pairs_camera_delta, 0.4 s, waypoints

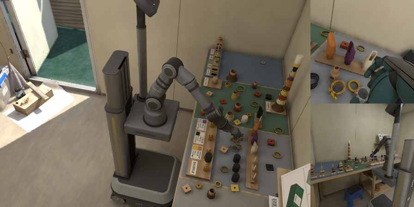R 425 169 1580, 18 43 88, 85 38 -37, 28, tips 13 11 91, 13 67 92, 5 36 62. Base. Camera 1318, 1 -71 -70

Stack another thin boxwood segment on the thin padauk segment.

position x=+0 y=+0 z=+0 grip=+1 thumb thumb_x=+0 thumb_y=+0 thumb_z=+0 index index_x=+0 index_y=+0 index_z=+0 middle middle_x=+0 middle_y=+0 middle_z=+0 | base forward=+20 left=-84 turn_left=+0.0
